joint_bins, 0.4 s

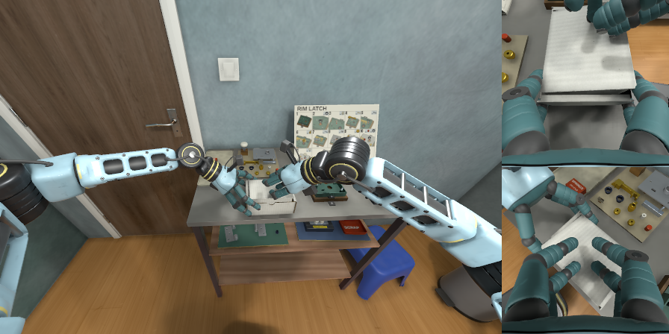R joints 70 39 -59 115 -110 70 -73, 502 -7 95, 41 56 -71, 81 -59 0, 16, tips 19 -16 131, 19 16 131, -19 16 131, -19 -15 130. L joints 102 50 -108 102 -49 42 -139, 505 58 38, 12 -73 -67, -99 -16 0, 100, tips 19 58 132, 19 -58 133, -19 -59 132, -19 59 133. Torso joints 451. Base. Camera 139 12 429, 79 10 -61, 13 -99 0

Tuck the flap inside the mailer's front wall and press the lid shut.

124 129 126 129 124 125 128 37 128 128 128 128 128 128 128 128 128 128 127 128 128 128 128 128 128 128 128 196 128 128 128 128 128 128 128 128 128 128 128 128 128 128 128 128
